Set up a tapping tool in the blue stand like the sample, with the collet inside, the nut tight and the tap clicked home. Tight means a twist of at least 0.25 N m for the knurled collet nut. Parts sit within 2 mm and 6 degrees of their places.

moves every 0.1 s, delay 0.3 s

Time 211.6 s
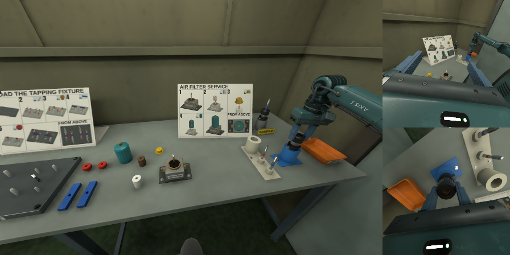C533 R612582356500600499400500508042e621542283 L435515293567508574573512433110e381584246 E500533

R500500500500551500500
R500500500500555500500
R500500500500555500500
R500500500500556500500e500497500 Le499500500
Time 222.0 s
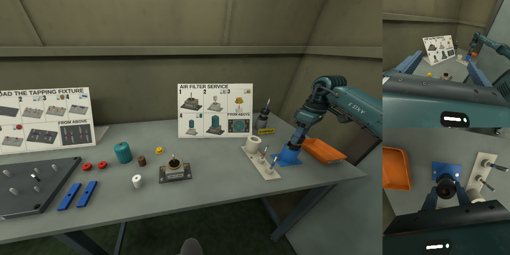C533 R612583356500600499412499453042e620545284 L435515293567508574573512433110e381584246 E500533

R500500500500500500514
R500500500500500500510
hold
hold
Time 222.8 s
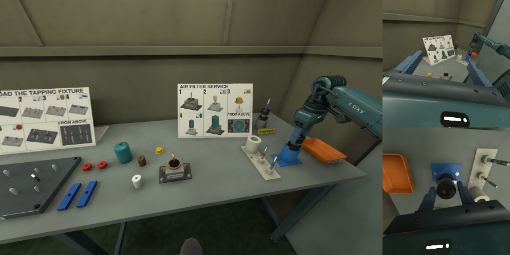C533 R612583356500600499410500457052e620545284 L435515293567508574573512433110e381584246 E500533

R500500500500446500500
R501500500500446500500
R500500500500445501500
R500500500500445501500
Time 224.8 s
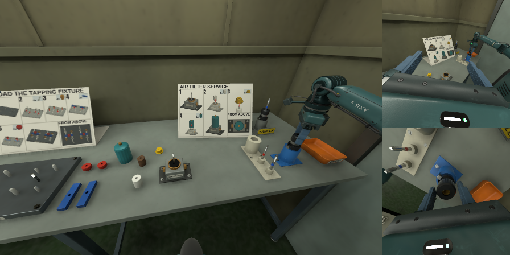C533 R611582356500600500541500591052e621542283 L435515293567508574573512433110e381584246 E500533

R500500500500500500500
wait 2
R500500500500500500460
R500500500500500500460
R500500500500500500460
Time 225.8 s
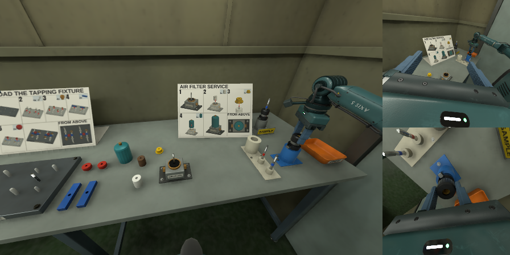C533 R612582356500600500526500597043e621542283 L435515293567508574573512433110e381584246 E500533

R500501500499550500500
R500501500500554500500
R500501500500555500500
R500501501499555501500
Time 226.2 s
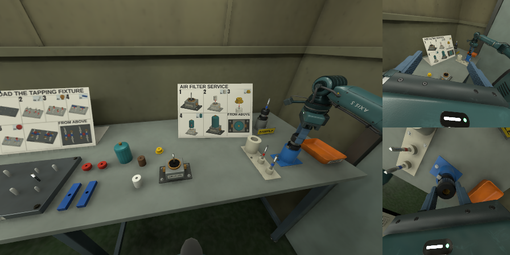C533 R612582356500600500559500581043e621542283 L435515293567508574573512433110e381584246 E500533

R500501501499556501500
R500501501500556500500
R500501500500555500500
R500501501500553500500
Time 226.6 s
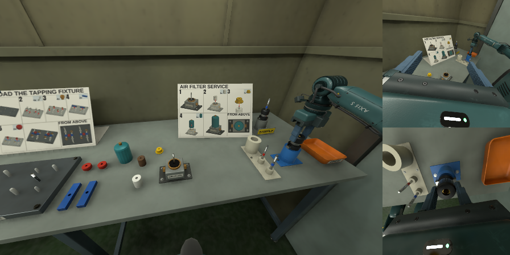C533 R612582356500600500599500514043e621543283 L435515293567508574573512433110e381584246 E500533

R500501501500549500500
R500501501500540501500
R500501501500530501500
R500501501500523501500
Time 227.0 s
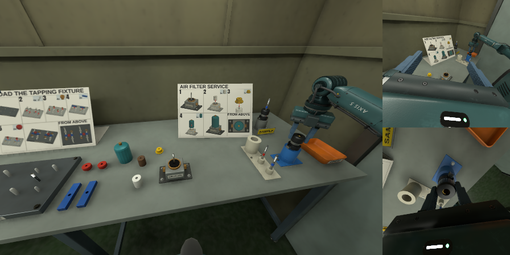C533 R612582356500600500578500437043e621544284 L435515293567508574573512433110e381584246 E500533

R500501501500520500500
R500501500500520500500e501497500
R500501500500521500500
R500501501500521501500
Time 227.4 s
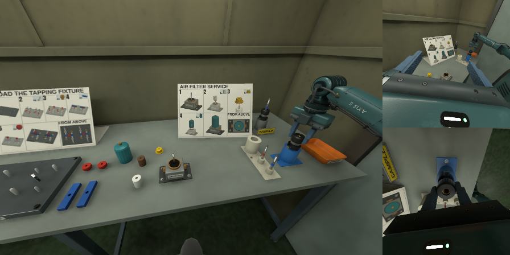C533 R612583356500600500539499408043e620544284 L435515293567508574573512433110e381584246 E500533

R500501501500521501500
R500500500500518500500
R500500501500513499500
R500500501500509500500
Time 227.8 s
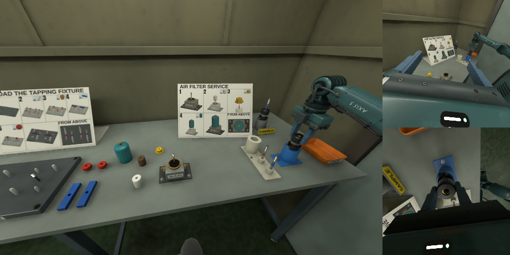C533 R612582356500600499510499401043e620544284 L435515293567508574573512433110e381583246 E500533

R500500501500507500500
R500500500500507500500
R500500500500507500500
R500500500500511500500
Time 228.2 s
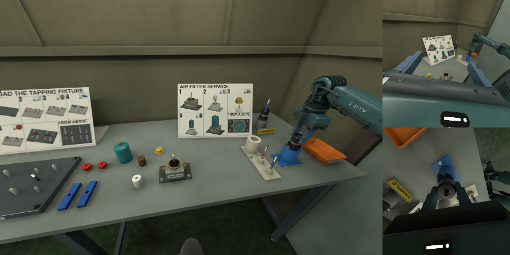C533 R612582356500600499490499401042e620544284 L435515293567508574573512433110e381583246 E500533

R500500500500500500500
hold
hold
hold
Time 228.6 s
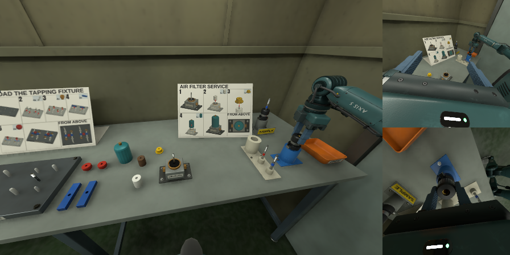C533 R612582356500600499479499402042e620544284 L435515293567508574573512433110e381583246 E500533

hold
R500500500500500500514
R500500500500500500511
hold
hold
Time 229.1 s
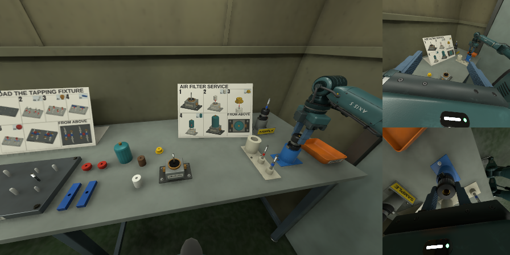C533 R612583356500600500483500401042e620544284 L435515293567508574573512433110e381583246 E500533

hold
R500496500
R500489500
R499478499501497499500
R497468497503493498500
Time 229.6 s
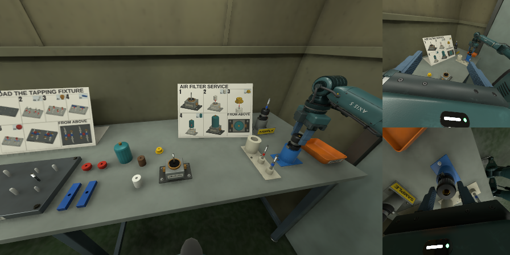C533 R612582356500600499483499401053e620544284 L435515293567508574573512433110e381583246 E500533

R494472493506486495500
R492489490509478491500
R490503488511473489500
R489507488512471490500
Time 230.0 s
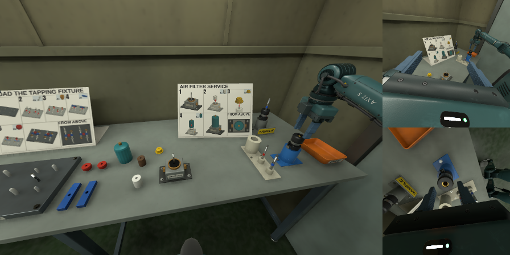C533 R611572356502600503490503401053e620541284 L435515293567508574573512433110e381583246 E500533

R488506488512471490500
R487506488512471490500
R486507489512472490500
R486506489512472490500
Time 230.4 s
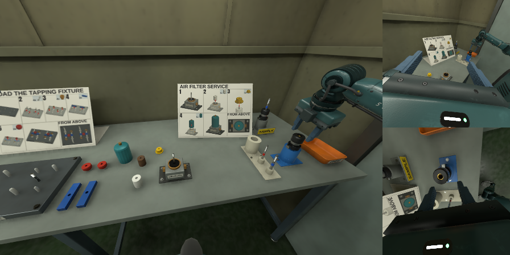C533 R606572350512597523532518407053e627542274 L435515293567508574573512433110e381583246 E500533

R486506488512471490500
R486506487512471489500
R485505487512472490500
R484505488512472490500
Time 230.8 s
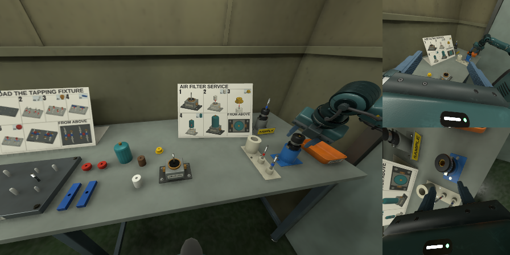C533 R600575345512588546570525434053e633543261 L435515293567508574573512433110e381583246 E500533

R484506487512471490500
R484506487512471490500
R484505487513471490500
R484505487513472490500
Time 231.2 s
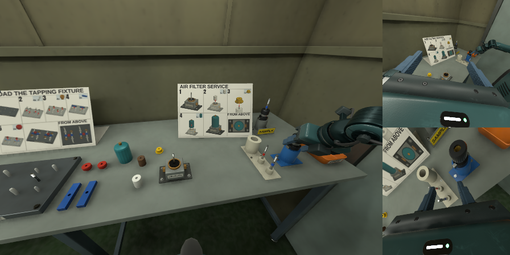C533 R594577340501577564594520474053e637543246 L435515293567508574573512433110e381583246 E500533

R484513493510476491500
R485526504508482493500
R488533512505489496500
R492533516502495499500
